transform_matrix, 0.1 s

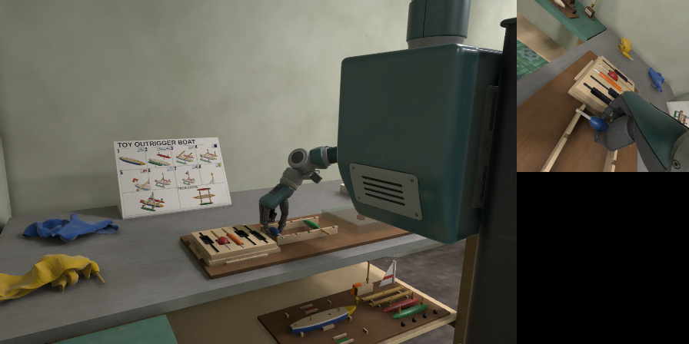R 590 -115 40, 0 -1 -100, 9 100 -1, 11, tips 15 29 125, 15 66 126, 7 43 74, -10 40 66, -21 39 59. Base. Camera -253 473 422, 83 -52 -20, -53 -85 1
matrix: -0.996 0.094 0.001 0.590 0.094 0.996 -0.006 -0.115 -0.001 -0.005 -1.000 0.040; gripper: 0.011; thumb: 0.015 0.029 0.125; index: 0.015 0.066 0.126; middle: 0.007 0.043 0.074; ring: -0.010 0.040 0.066; little: -0.021 0.039 0.059
base: 0.000 0.000 0.000

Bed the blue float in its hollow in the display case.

matrix: -0.996 0.094 0.001 0.590 0.094 0.996 -0.005 -0.115 -0.001 -0.005 -1.000 0.040; gripper: 0.000; thumb: 0.015 0.033 0.124; index: 0.016 0.056 0.124; middle: 0.007 0.043 0.071; ring: -0.010 0.040 0.063; little: -0.021 0.039 0.056
base: 0.000 0.000 -0.001
